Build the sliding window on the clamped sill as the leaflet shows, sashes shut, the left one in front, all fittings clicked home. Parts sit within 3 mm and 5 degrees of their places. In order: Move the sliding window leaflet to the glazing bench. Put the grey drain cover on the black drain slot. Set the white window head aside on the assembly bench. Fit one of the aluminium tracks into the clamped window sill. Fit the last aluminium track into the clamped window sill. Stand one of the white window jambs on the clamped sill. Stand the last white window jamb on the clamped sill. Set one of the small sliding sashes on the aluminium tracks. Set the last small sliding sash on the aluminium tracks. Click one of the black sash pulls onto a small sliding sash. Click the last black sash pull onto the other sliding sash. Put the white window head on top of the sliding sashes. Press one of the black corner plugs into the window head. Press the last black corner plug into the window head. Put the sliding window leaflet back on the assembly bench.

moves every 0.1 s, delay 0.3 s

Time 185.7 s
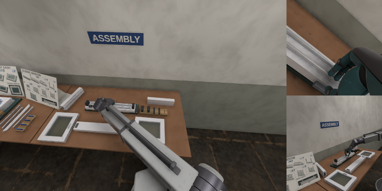C548 R429693388499600503507497600019t515530622i524565623m506564622r491531579l482532570e449639342 E505548

R500511500m501502503
Rm501503503
hold
Rm501504504
Rm501505504
R500508499
R500502499m501506504
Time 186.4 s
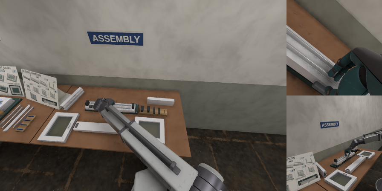C548 R428694389500600504507496600018t515530622i524564623m506563621r491531579l482532570e448640343 E505548

R500495499m501506504
R500489500m501506503
R501484500m500501500
R502484500m499497498
R501488501
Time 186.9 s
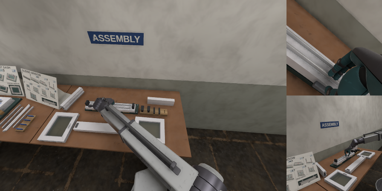C548 R428692388500600503507497600021t515530622i524565623m507568625r491531579l482532570e449639342 E505548

R501495501
Rm500499499
hold
hold
R506494505501503501500t500496500i500504500m500504500
